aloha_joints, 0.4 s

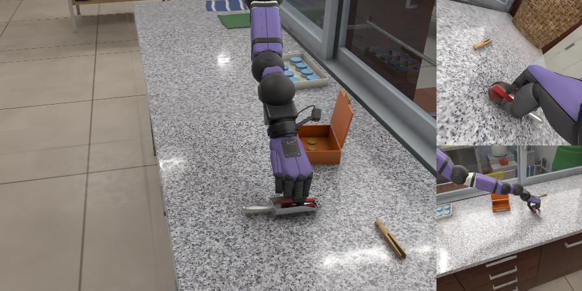R joints 13 36 38 -10 -33 -4, 670 -96 944, 8 0 -100, 100 -1 8, 2, tips 15 33 121, 16 64 122, 7 36 87, -9 31 78, -18 32 70. Torso joints 502. Base. Camera 1412 -404 1564, -84 16 -52, 20 98 -2
[0.225, 0.621, 0.672, -0.170, -0.571, -0.069, 0.02, 0.015, 0.033, 0.121, 0.016, 0.064, 0.122, 0.007, 0.036, 0.087, -0.009, 0.031, 0.078, -0.018, 0.032, 0.070, 0.502, 0.000, 0.000, 0.000]

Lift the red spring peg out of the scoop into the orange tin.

[0.225, 0.624, 0.663, -0.170, -0.566, -0.070, 0.00, 0.015, 0.037, 0.121, 0.015, 0.063, 0.122, 0.007, 0.034, 0.082, -0.009, 0.031, 0.073, -0.017, 0.031, 0.067, 0.502, 0.000, 0.000, 0.000]
